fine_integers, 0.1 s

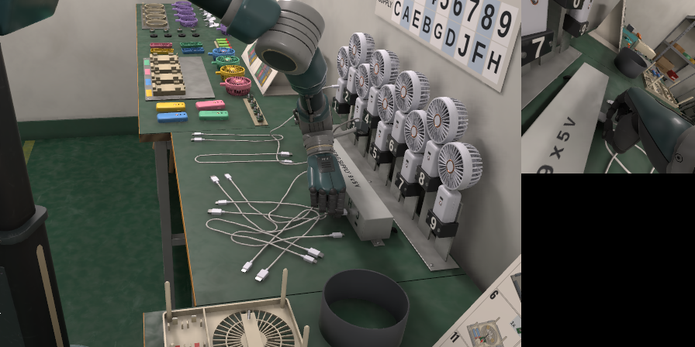R 227 -575 813, -8 -13 -99, -94 -33 11, 0, tips 16 39 106, 19 53 109, 6 43 70, -10 41 62, -21 39 56. Base. Camera -737 -602 1470, 85 17 -51, 22 -97 4
22731,-57476,81297,24462,-17232,193,0,1599,3863,10621,1883,5269,10892,631,4339,7036,-959,4115,6226,-2089,3923,5637,0,0,0

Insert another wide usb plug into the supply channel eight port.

23140,-58566,81371,24439,-17212,277,0,1799,4463,10321,1983,4469,10392,622,4345,7054,-965,4122,6229,-2054,3922,5645,0,0,0
